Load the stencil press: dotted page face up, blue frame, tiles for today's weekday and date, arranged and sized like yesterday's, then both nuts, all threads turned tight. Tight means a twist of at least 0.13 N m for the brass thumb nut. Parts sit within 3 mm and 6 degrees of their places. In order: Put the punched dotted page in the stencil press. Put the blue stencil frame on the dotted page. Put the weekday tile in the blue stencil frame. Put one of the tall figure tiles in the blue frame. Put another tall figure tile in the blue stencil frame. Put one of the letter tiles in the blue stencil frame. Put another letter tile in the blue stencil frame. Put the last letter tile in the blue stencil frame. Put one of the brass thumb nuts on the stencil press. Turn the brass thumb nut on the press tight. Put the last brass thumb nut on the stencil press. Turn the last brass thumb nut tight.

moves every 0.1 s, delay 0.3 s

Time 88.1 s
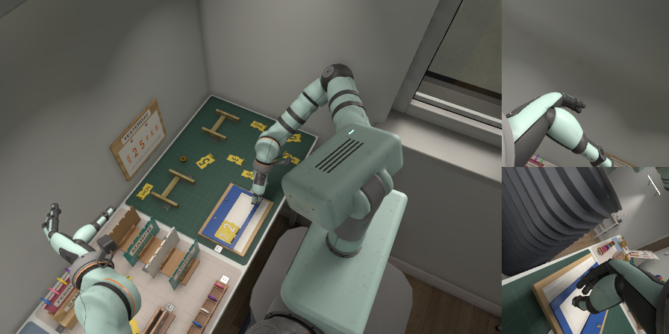C557 R507783405487599503474499403012t512527605i520552606m505551605e565691450 L425652327502528596600501497081t513510603i518411604m503411605e461668217

R521499531508468494500
R525499538507471494500
R528499543507473493500
R530499544507474493500
R530499545506474493500e497489499
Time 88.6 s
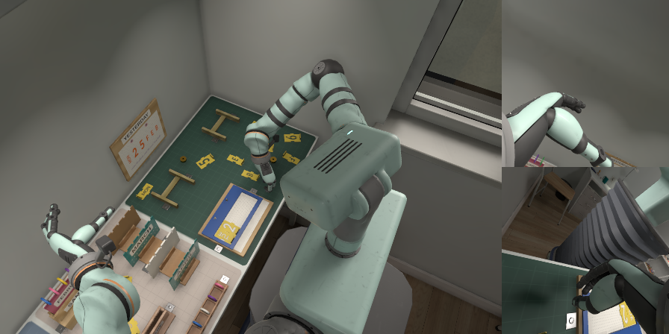C557 R517783421491599513545516412012t512527605i520552606m505551605e558686450 L425652327502528596600501497081t513510603i518411604m503411605e461668217

R530499546506474492500
R530499545507474492500
R530500545507474492500
R529500546506475492500e509503501
R529501544505475491500e512506501
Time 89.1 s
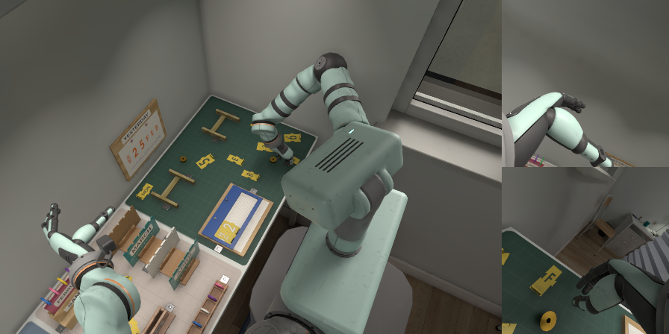C557 R532783445494598520580516443012t512527605i520552606m505551605e559680450 L425652327502528596600501497081t513510603i518411604m503411605e461668217

R528504541505476491500e508507501 Le499501501
R522507534505481493500e506510501
R516509524504486495500
R509506513502492497500
R504505505501497499500
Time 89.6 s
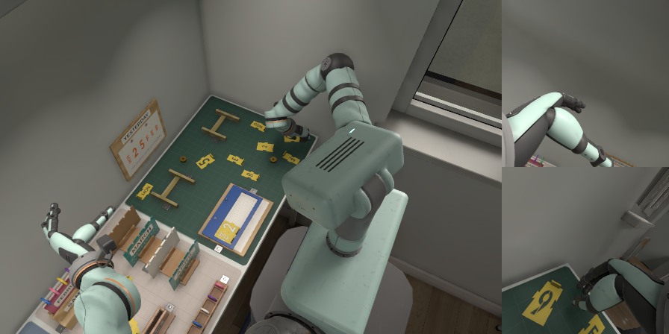C557 R549785472499596528600504492012t512527605i520552606m505551605e563681450 L425652327502528596600501497081t513510603i518411604m503411605e461668217

hold
hold
hold
hold
R501499499500499500500
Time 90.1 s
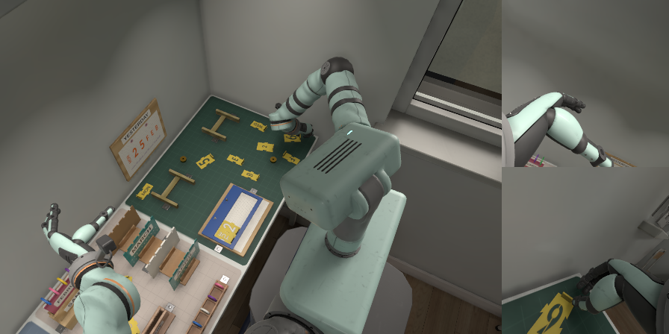C557 R552788478499595531600500502012t512527605i520552606m505551605e564685450 L425652327502528596600501497081t513510603i518411604m503411605e461669217

hold
R500500500
R500501501500501500500
R500504503
R499508505
R499509504
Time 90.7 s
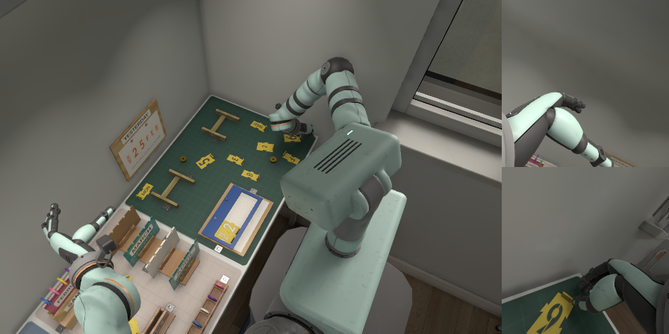C557 R552788478499595531600500503012t512527605i520552606m505551605e564685450 L425652327502528596600501497081t513510603i518411604m503411605e460669217

R500508503
R500505503500501500500
R501503501
hold
hold
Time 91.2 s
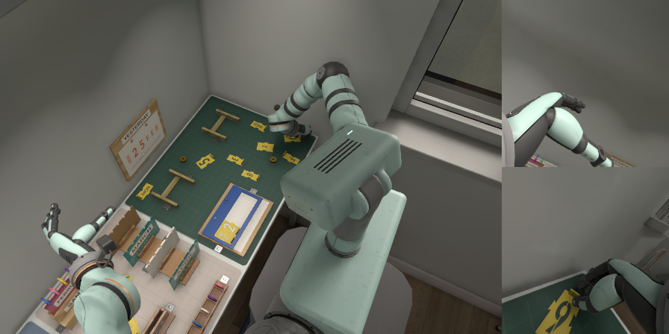C557 R551793480499595531600500502012t512527605i520552606m505551605e561689450 L425652327502528596600501497081t513510603i518411604m503411605e461669217

Rt500505499i500495499m500498500
Rt500507499i500493499m500495500
Rt500506500
Rt500504500i500495500m500495500
Ri500495500m500495500
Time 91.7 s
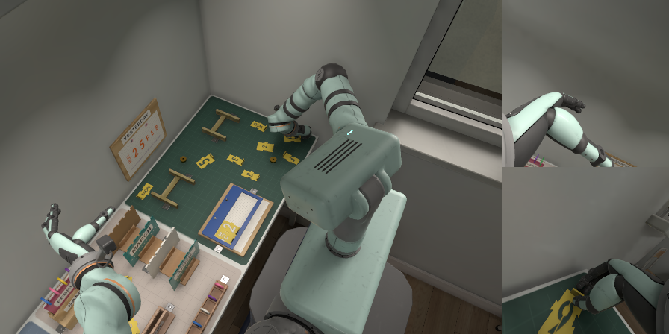C557 R552794480500595530600500501008t512529604i520549605m505550605e561690450 L425652327502528596600501497081t513510603i518411604m503411605e461669217

Ri500499500m500499500
Rt501506498i499499499m500499499
Rt501510497i499498498m500498498
Rt501509497i499497498
R500498500i499495498m499495498
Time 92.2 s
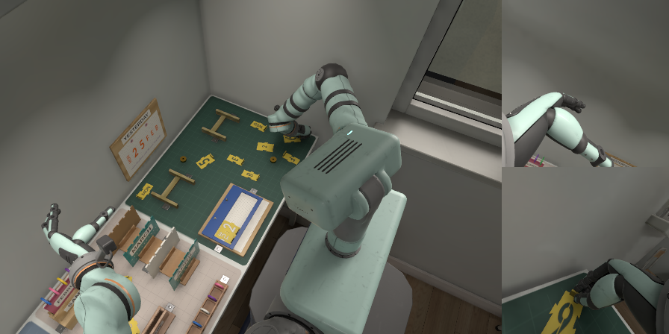C557 R552794480500595530600500501000t512532605i521544606m505546606e561690450 L425652327502528596600501497081t513510603i518411604m503411605e461669217

R500496499
R501492499
R501488499m500496498
R501484499
R501482500
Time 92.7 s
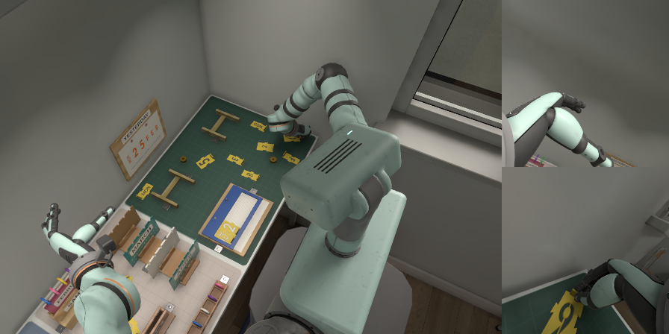C557 R551793480500595530600500501000t512534604i520545605m505546605e561690450 L425652327502528596600501497081t513510603i518411604m503411605e461669217

R501486500
R500491499
R500495499
hold
hold
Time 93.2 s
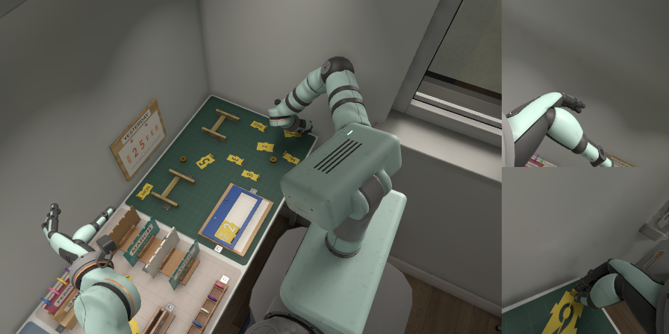C557 R552786480500595531600500501000t512534604i520545605m505546605e564684450 L425652327502528596600501497081t513510603i518411604m503411605e461669217

R498496496500501500500
R495493492500503500500
R490492486499507500500
R485492479499511500500
R480493473499514500500
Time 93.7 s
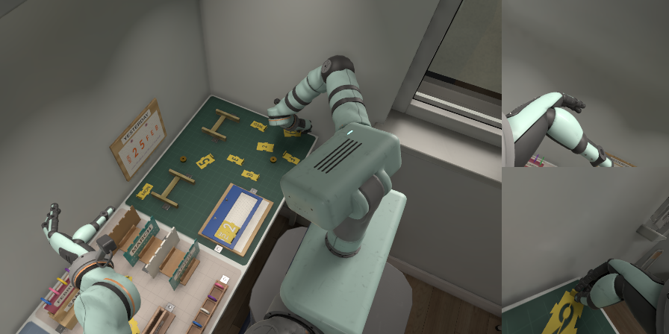C557 R551784479500595530600500500000t512534604i520545605m505546605e564683450 L425652327502528596600501497081t513510603i518411604m503411605e461669217

R477495469499516500500
R476497467499517500500
R476499467499517500500
R476500467500517500500
R476501467500517500500
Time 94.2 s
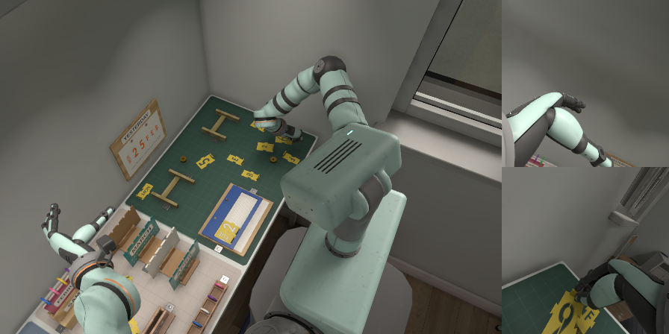C557 R540781466507596528597500475000t512534604i520545605m505546605e558683450 L425652327502528596600501497081t513510603i518411604m503411605e460669217

R475504467500517500500
R476509469500517499500
R480514473501515499500
R484517477501512500500
R489516484500508501500
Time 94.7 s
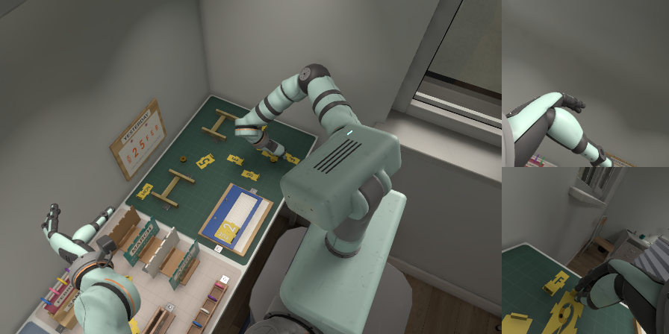C557 R527783448517595525584499445000t512534604i520545605m505546605e548689448 L425652327502528596600501497081t513510603i518411604m503411605e461669217

R494514490500505501500
R498510495
R500506499
R501503500
Rt501506498i499497499m500497498
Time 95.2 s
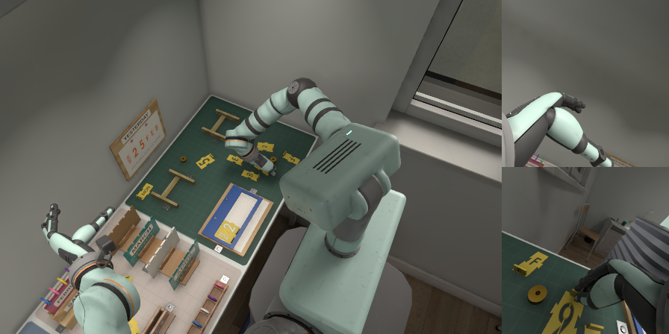C557 R520792438522595522573499432000t512534604i520545605m505546605e541699445 L425652327502528596600501497081t513510603i518411604m503411605e461669217

Rt500502500i500499500m500499500
R501499500t500499500i500501500m500501500
Rt500499500i500501500m500501500
Rt500498500i500502500m500502500
Rt500498500i500503500m500503500
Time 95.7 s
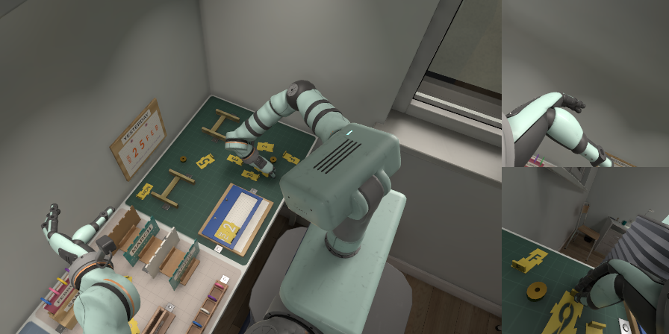C557 R520794438521595522573500432000t512533605i520545605m506546605e541701444 L425652327502528596600501497081t513510603i518411604m503411605e461669217

Rt500495500i500505500m500505500
hold
Rm500502500
hold
hold
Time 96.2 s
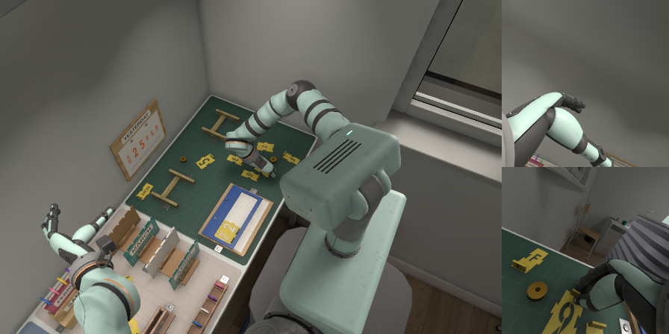C557 R520794438521595522573500432008t512529605i520549605m506550605e541701444 L425652327502528596600501497081t513510603i518411604m503411605e461669217

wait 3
R501496500
R501492500
R501487500500503501500
R501484500501507502500
R501485500501513505500
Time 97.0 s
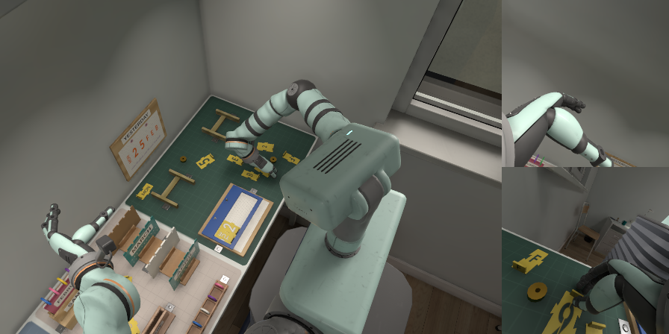C557 R520793438521595522573500432012t512527605i520551605m506552605e541700445 L425652327502528596600501497081t513510603i518411604m503411605e461669217

R502488501501521507500
R503493502501529509500
R504497503501534511500
R504499503500536511500
R503499502499536511500
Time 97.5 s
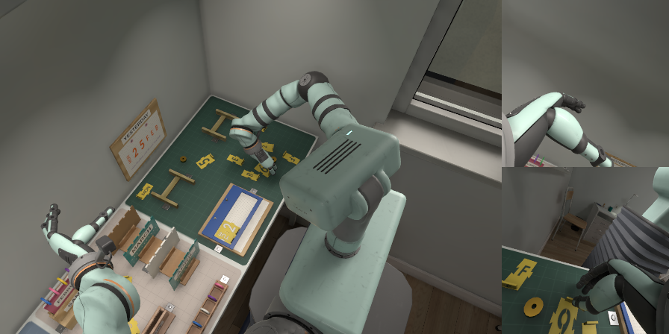C557 R520786438518596519552507415012t512527605i520551605m506552605e549695448 L425652327502528596600501497081t513510603i518411604m503411605e461669217

R503499502499537510500
R503499503498538509500
R503500502497538508500
R503500502496538508500
R503499502496537507500
